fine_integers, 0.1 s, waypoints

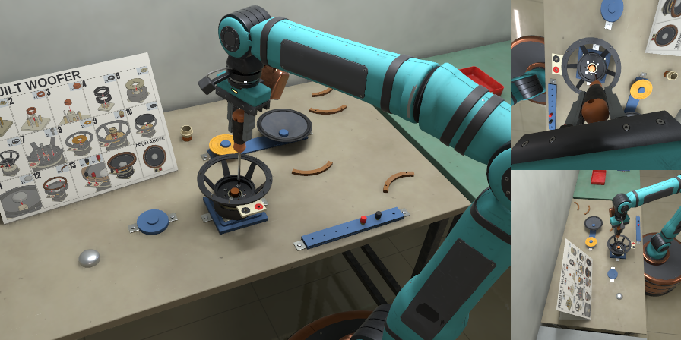R 423 251 221, -2 5 -100, 85 52 1, 33. Camera -450 467 901, 72 -21 -66, -25 -97 3
42308,25134,22083,-15097,-27047,-492,3259

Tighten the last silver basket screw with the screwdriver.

42382,25178,22064,-10129,-29262,-473,2318
